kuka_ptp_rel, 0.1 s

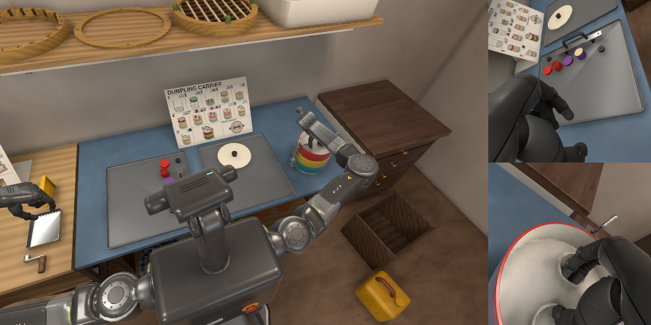R joints 115 74 -117 82 59 -91 102, 447 -625 127, 1 -2 -100, -6 -100 2, 32, tips 15 24 124, 24 71 126, 6 71 125, -10 43 56, -22 41 51. L joints 100 85 -69 89 124 -98 -56, 369 445 272, 0 0 -100, -34 94 0, 18, tips 15 -23 124, 15 -70 125, 6 -44 74, -10 -40 66, -22 -40 59. Torso joints 261. Base. Camera -168 30 985, 57 -26 -78, -36 -93 5

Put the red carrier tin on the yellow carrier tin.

R: PTP_REL {A1 -0.25, A2 0.00, A3 -0.04, A4 0.01, A5 -0.03, A6 0.23, A7 0.18}
R: GRIP(17.6)
L: GRIP(18.2)
